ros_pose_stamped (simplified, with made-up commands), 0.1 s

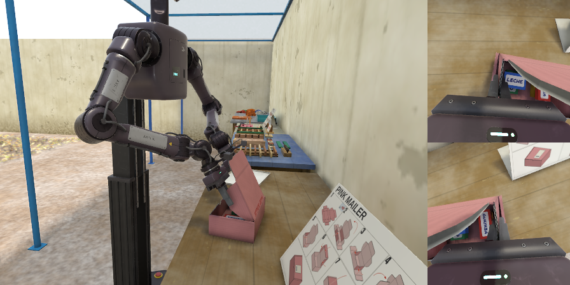R 396 -148 135, 55 -3 -83, -10 -99 -3, 2. L 404 72 136, 56 -1 -83, 4 -100 4, 2. Base. Camera 587 -1016 520, -28 94 -19, 96 29 2
right_pose: {position: {x: 0.3963, y: -0.1483, z: 0.1353}, orientation: {x: -0.956, y: 0.054, z: -0.289, w: 0.002}}
right_gripper: {position: 0.0020}
left_pose: {position: {x: 0.4041, y: 0.0724, z: 0.1355}, orientation: {x: 0.957, y: 0.023, z: 0.290, w: 0.013}}
left_gripper: {position: 0.0020}
base: {forward: 0.0000, left: 0.0000, turn_left: 0.000}

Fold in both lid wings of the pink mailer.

right_pose: {position: {x: 0.3865, y: -0.1501, z: 0.1194}, orientation: {x: -0.931, y: 0.041, z: -0.362, w: 0.000}}
right_gripper: {position: 0.0000}
left_pose: {position: {x: 0.3945, y: 0.0734, z: 0.1201}, orientation: {x: 0.932, y: 0.008, z: 0.362, w: 0.013}}
left_gripper: {position: 0.0000}
base: {forward: 0.0000, left: -0.0001, turn_left: 0.000}
